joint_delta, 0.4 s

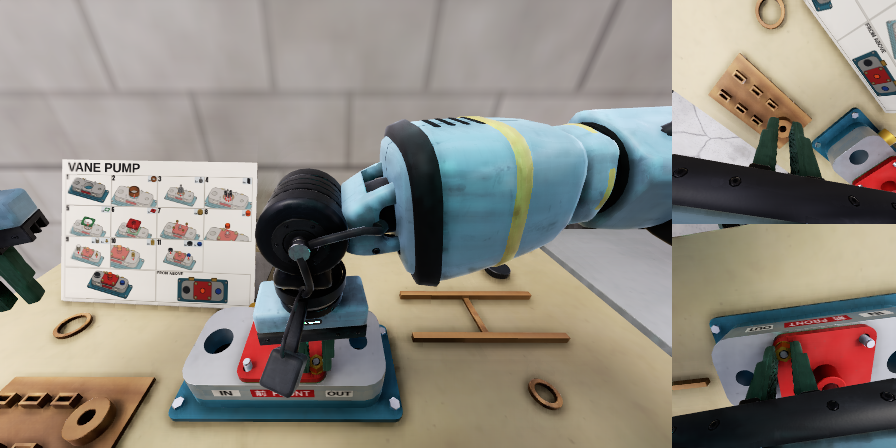R joints 150 10 -101 104 -67 78 85, 412 26 100, 1 0 -100, -9 100 0, 16. L joints 148 70 -87 109 106 -111 -108, 441 386 186, 1 0 -100, 50 -87 0, 14. Torso joints 304. Base. Camera 236 0 409, 86 0 -51, 0 -100 0

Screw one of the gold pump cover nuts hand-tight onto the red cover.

R564486436496561445961484 L501499501499501499500500 T499 B500500500
